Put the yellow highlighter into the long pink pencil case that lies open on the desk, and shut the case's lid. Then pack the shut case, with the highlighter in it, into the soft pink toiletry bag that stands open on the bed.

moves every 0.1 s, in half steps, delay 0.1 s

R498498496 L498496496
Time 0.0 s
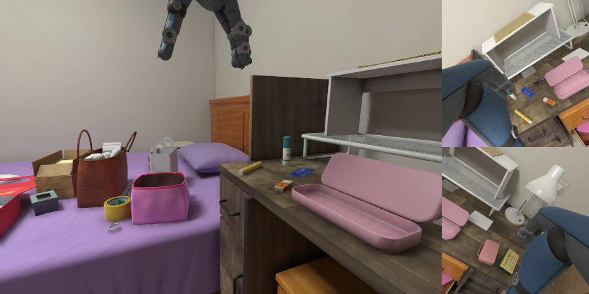C510 R552477252500600500593500537154t526483696i537667699m507668700r478668694e522345149 L493469376500600500407500463154t526517696i537333698m507332700r478331694e455335286

Li499500500m500503500
Li496500500m500531498r500517502
Li493500499m501569477r500566490
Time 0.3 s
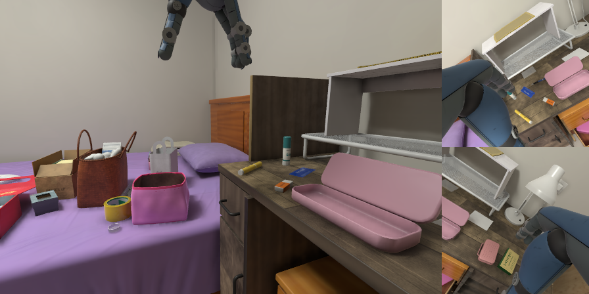C510 R552477252500600500593500537154t526483696i537667699m507668700r478668694e523345149 L493469376500600500407500463154t526517696i537333698m507333700r478331694e455335286

Li492500499m503586440r502593454
Li494500499m503562433r504580417
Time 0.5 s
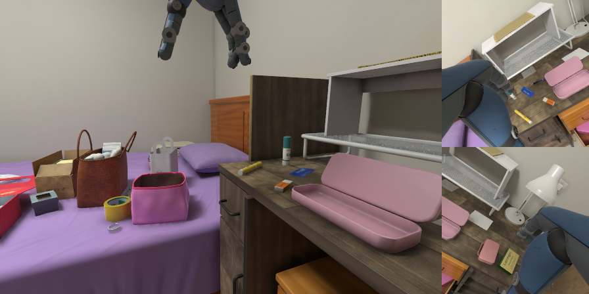C510 R552477252500600500593500537154t526483696i537667699m507668700r478668694e523345149 L493469376500600500407500463141t526517696i533334698m507368695r478357695e456335286

Lm503527452r504537426
R500496497
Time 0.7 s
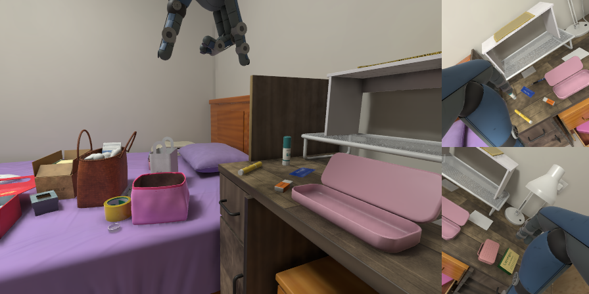C510 R552477252500600500593500537154t526483696i537667699m507668700r478668694e523345149 L493469376500600500407500463117t526517696i529333698m509417658r479416666e456335286

Lm500502490
Lm500500493r500500497
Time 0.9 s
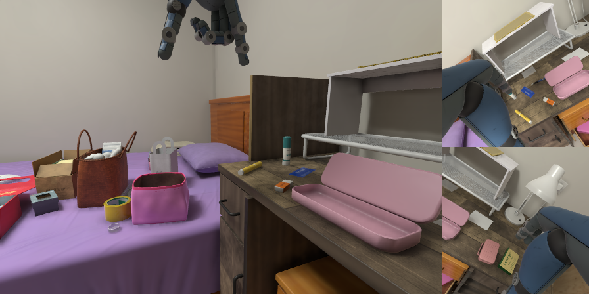C510 R552477252500600500593500537154t526483696i537667699m507668700r478668694e523345149 L493469376500600500407500463110t527518696i527334697m511430627r482436609e456335286

Lr500500499
hold
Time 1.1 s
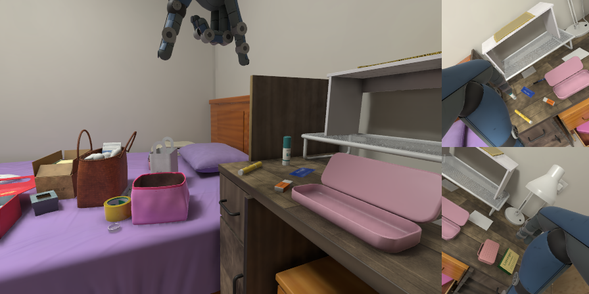C510 R552477252500600500593500537154t526483696i537667699m507668700r478668694e523345149 L493469376500600500407500463110t527518696i527334697m510430622r482436607e456335286

Lm500500499
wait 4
L505506504501506498500t500496501i499512502
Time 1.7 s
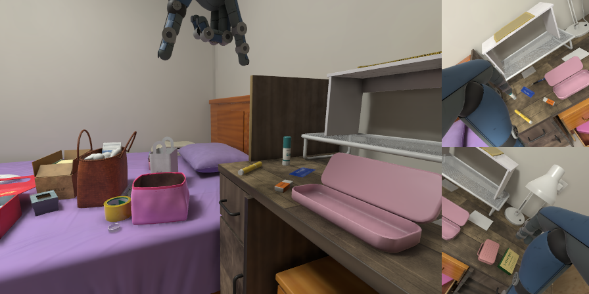C510 R552477252500600500593500537154t526483696i537667699m507668700r478668694e523345149 L493469376500600500407500463110t527518696i527334697m511430620r482436607e456335286

L510518510503514500500t500488502i499520503
L518534519503522500500i500518502
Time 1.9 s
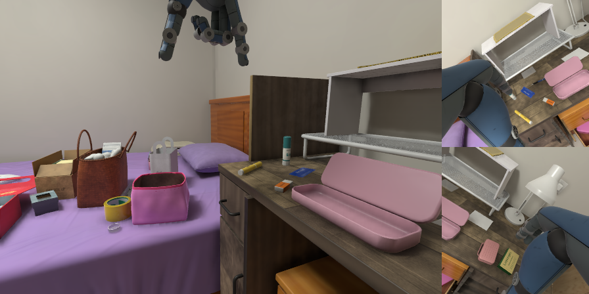C510 R552477252500600500593500537154t526483696i537667699m507668700r478668694e523345149 L493470377500600500406500465104t527515697i527341699m511430620r482436607e455335286

R498498499 L523546522503528500500t500486500i500513500
L528550526504530498500t500489500i500510500
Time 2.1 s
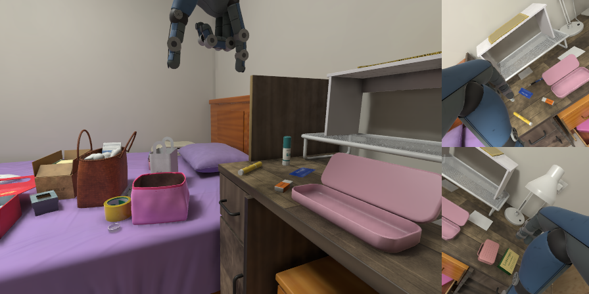C510 R552477252500600500593500537154t526483696i537667699m507668700r478668694e523345149 L495473379500600501404500472089t527506698i527353700m511430620r482436607e456337290

L526552525504532498500t500490500i500511500
L526552525504532498500t500488500i500512500
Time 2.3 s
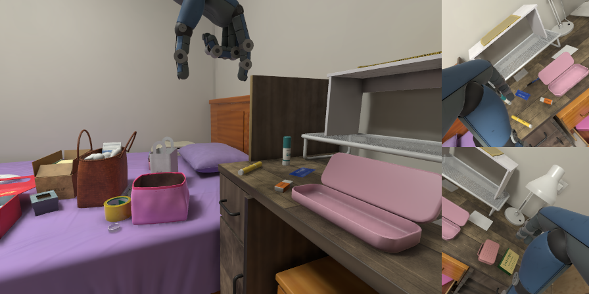C510 R552477252500600500593500537154t526483696i537667699m507668700r478668694e522345149 L498479382500600501402500481078t527498698i526360700m511430620r482436607e457341297

L526552525504532498500t500489500i500511500
L528552526505532496500t500490500i500511499
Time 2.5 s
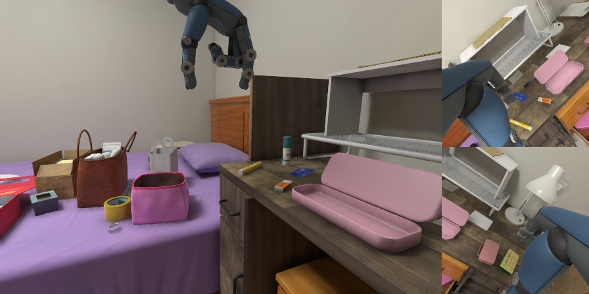C510 R552477252500600500593500537154t526483696i537667699m507668700r478668694e522345149 L500483384500600502400500492067t527492698i527368700m511430620r482436607e457345303

L528552526505532496500t500490500i501512491
L527552528505532496500t500490500i502512485
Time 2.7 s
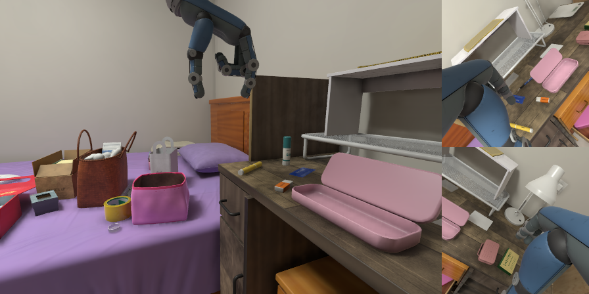C510 R552477252500600500593500537154t526483696i537667699m507668700r478668694e522344149 L503489386501600503400500502058t527486698i527375699m511430620r482436607e458350309

L527552528505532496500t500490500i504511481
L527552528507532498500t500490494i503510487
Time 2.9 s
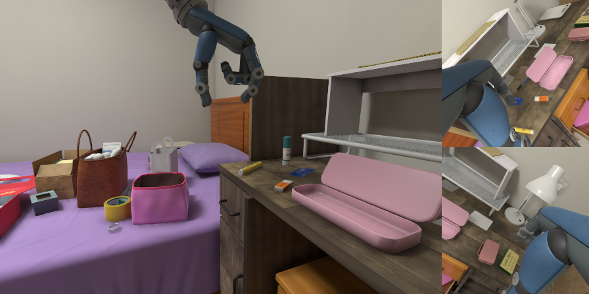C510 R552477252500600500593500537154t526483696i537667699m507668700r478668694e522344149 L506494389501600504401501513046t527479698i528384688m511430620r482436607e459356314

L528552526505532496500t501490489i502510494e512582561
L528554526504532498500t502489482i500503499e510588560
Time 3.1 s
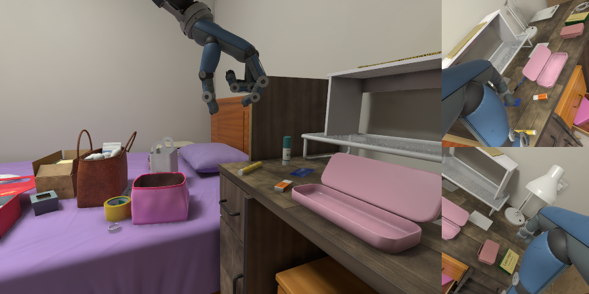C510 R552477252500600500593500537154t526483696i537667699m507668700r478668694e522344148 L508499392502600505403501523036t527472695i531391679m511430620r482436607e461362320

L528558529504530498500t502491483i500503500
L530564530505530496500t501489489
